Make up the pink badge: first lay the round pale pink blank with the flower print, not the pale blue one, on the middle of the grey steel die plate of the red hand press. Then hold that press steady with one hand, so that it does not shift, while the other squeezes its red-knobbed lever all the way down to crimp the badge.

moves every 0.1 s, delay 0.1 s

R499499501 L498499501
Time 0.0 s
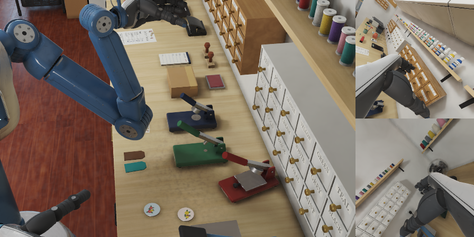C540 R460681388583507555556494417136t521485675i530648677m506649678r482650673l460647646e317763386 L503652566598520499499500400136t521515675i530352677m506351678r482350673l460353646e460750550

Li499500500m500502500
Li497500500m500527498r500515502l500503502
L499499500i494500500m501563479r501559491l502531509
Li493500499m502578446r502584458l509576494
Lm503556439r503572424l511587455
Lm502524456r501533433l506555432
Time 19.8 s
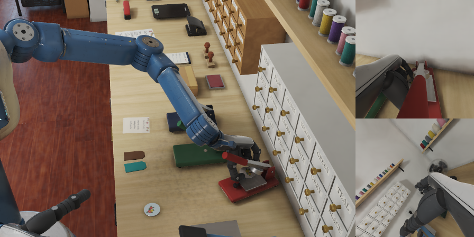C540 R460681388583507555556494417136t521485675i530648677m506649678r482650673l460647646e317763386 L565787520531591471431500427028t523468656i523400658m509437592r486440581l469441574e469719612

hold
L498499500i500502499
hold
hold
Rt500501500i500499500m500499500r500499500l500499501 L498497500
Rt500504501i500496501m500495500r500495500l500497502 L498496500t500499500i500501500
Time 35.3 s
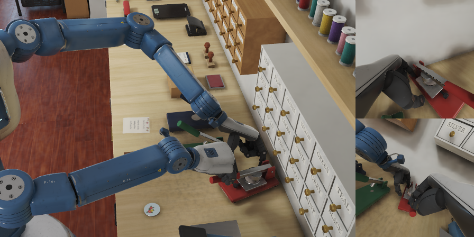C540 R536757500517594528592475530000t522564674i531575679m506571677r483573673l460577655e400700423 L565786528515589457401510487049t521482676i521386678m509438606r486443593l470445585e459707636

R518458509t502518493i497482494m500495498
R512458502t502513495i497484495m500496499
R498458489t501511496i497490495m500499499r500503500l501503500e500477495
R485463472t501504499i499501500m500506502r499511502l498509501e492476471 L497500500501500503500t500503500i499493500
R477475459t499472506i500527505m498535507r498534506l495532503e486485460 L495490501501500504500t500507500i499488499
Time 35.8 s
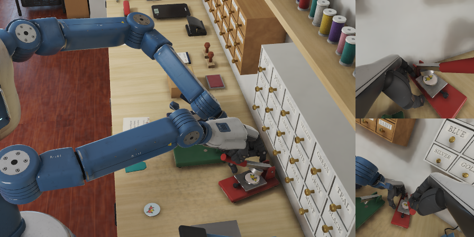C540 R540735500516595528592475530000t521562675i531574679m505570677r483572673l461575655e401688423 L565786528514589456401509487049t521482676i522385678m509438606r486443593l470445585e459707636

R475487453t499447505i504559502m498563504r499563503l495553499e482497459 L491478502t500510500i499484499
R474491452t501433501i499568497m501563500r500563498l501554493e480502461 L485466502500501502500t500511500i500489500
R476492458t501446494m502540496r502542495l504540488 L475461499t500511500i501493500
R481494468t501470495i496520495m502520496r501519495l503520491 L466461494t500511500i501495501
R487497481m500510498l502510495 L459462490t500511500i501493500
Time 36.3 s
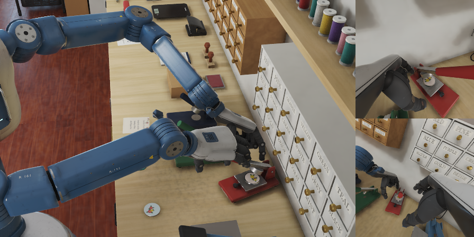C540 R529729477518594528592474530131t522491677i530645678m506641680r482645674l459641649e390686401 L557773528511590457401506487073t521497677i521367678m509438606r486443593l470445585e456699642

R494500491 L458463487500500501500t500511500i500491500
L459463487t500510500i500490499
L459463487t500509499i500491499
L463466489t500506499
R497498500 L471474491
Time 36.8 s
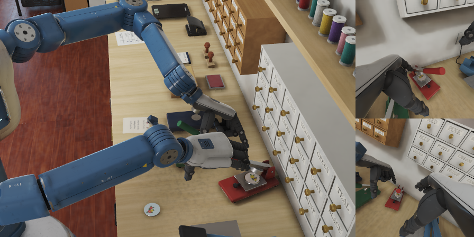C540 R528729474516595528592475530136t522485675i529648677m505649678r482649673l460645647e389687400 L537753522512589457401507486097t521514676i521352676m509438606r486443593l470445585e453692647

L481484494
hold
hold
L499499500
hold
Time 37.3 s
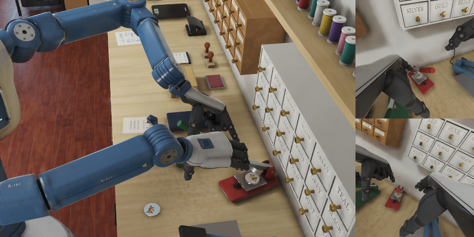C540 R527729474516595528592475530136t522485675i529648677m505649678r482649673l460645647e389687400 L531748520511590457401506487099t521516675i521352676m509438606r486443593l470445585e453691648

hold
hold
R497498499
R497498498
L498498500
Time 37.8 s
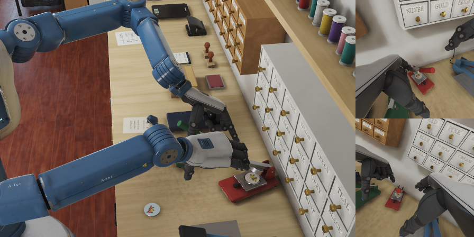C540 R527729473516595528592475530136t522485675i529648677m505649678r482649673l460645647e389687400 L531748520511590457401506487099t521516675i521352676m509438606r486443593l470445585e453691648

hold
L498498500
hold
hold
hold
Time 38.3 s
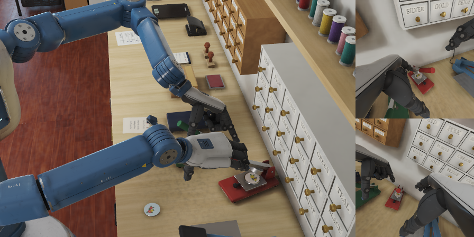C540 R527729473516595528592475530136t522485675i529648677m505649678r482649673l460645647e389687400 L530748520511590457401506487099t521516675i521352676m509438606r486443593l470445585e453691648

hold
hold
hold
hold
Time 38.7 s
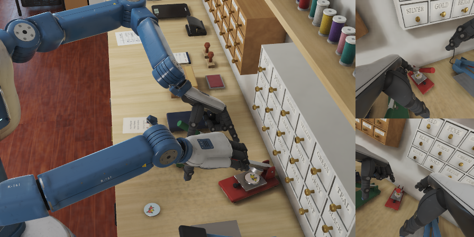C540 R527729473516595528592475530136t522485675i529648677m505649678r482649673l460645647e389687400 L531748520511590457401505487099t521516675i521352676m509438606r486443593l470445585e453691648

hold
hold
hold
hold
hold
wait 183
done
